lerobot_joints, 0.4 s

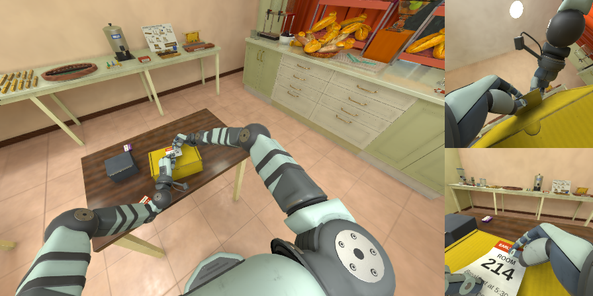R joints 93 10 33 53 -14 -5 2, 696 -14 105, 5 71 -70, 100 -1 6, 0, tips 16 34 102, 14 46 103, 6 37 60, -8 34 54. L joints 76 11 36 77 -73 51 -85, 613 -1 123, 76 -46 -47, -55 -7 -83, 0, tips 13 -38 103, 13 -50 104, 5 -37 56, -8 -35 51. Torso joints 734. Base. Head -24 49. Camera 125 -32 685, 60 -27 -75, -41 -91 0
{"right_j1.pos": 92.6, "right_j2.pos": 9.5, "right_j3.pos": 33.4, "right_j4.pos": 53.1, "right_j5.pos": -14.4, "right_j6.pos": -4.7, "right_j7.pos": 1.7, "right_grip.pos": 0, "right_thumb_x.pos": 15.8, "right_thumb_y.pos": 33.9, "right_thumb_z.pos": 102.1, "right_index_x.pos": 14.3, "right_index_y.pos": 46.3, "right_index_z.pos": 103.4, "right_middle_x.pos": 5.5, "right_middle_y.pos": 36.7, "right_middle_z.pos": 59.9, "right_ring_x.pos": -8.5, "right_ring_y.pos": 33.7, "right_ring_z.pos": 53.7, "left_j1.pos": 75.9, "left_j2.pos": 11.4, "left_j3.pos": 35.7, "left_j4.pos": 76.6, "left_j5.pos": -73.0, "left_j6.pos": 50.6, "left_j7.pos": -85.3, "left_grip.pos": 0, "left_thumb_x.pos": 12.5, "left_thumb_y.pos": -38.4, "left_thumb_z.pos": 103.2, "left_index_x.pos": 13.3, "left_index_y.pos": -49.9, "left_index_z.pos": 104.4, "left_middle_x.pos": 5.4, "left_middle_y.pos": -37.2, "left_middle_z.pos": 56.4, "left_ring_x.pos": -8.3, "left_ring_y.pos": -35.1, "left_ring_z.pos": 50.8, "t1.pos": 734.2, "forward.pos": 0.0, "left.pos": 0.0, "turn_left.pos": 0.0, "pan.pos": -24.2, "tilt.pos": 48.6}

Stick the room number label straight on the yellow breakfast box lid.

{"right_j1.pos": 91.9, "right_j2.pos": 9.3, "right_j3.pos": 33.2, "right_j4.pos": 52.9, "right_j5.pos": -13.9, "right_j6.pos": -5.0, "right_j7.pos": 1.7, "right_grip.pos": 0, "right_thumb_x.pos": 12.9, "right_thumb_y.pos": 33.8, "right_thumb_z.pos": 102.7, "right_index_x.pos": 13.7, "right_index_y.pos": 45.0, "right_index_z.pos": 103.0, "right_middle_x.pos": 5.5, "right_middle_y.pos": 36.8, "right_middle_z.pos": 55.4, "right_ring_x.pos": -8.5, "right_ring_y.pos": 33.7, "right_ring_z.pos": 50.0, "left_j1.pos": 76.0, "left_j2.pos": 11.4, "left_j3.pos": 35.8, "left_j4.pos": 76.7, "left_j5.pos": -72.9, "left_j6.pos": 50.7, "left_j7.pos": -85.2, "left_grip.pos": 0, "left_thumb_x.pos": 12.7, "left_thumb_y.pos": -39.3, "left_thumb_z.pos": 102.9, "left_index_x.pos": 13.3, "left_index_y.pos": -49.1, "left_index_z.pos": 104.2, "left_middle_x.pos": 5.4, "left_middle_y.pos": -37.3, "left_middle_z.pos": 56.6, "left_ring_x.pos": -8.2, "left_ring_y.pos": -35.0, "left_ring_z.pos": 50.9, "t1.pos": 733.7, "forward.pos": 0.2, "left.pos": 0.1, "turn_left.pos": 0.0, "pan.pos": -24.2, "tilt.pos": 48.6}
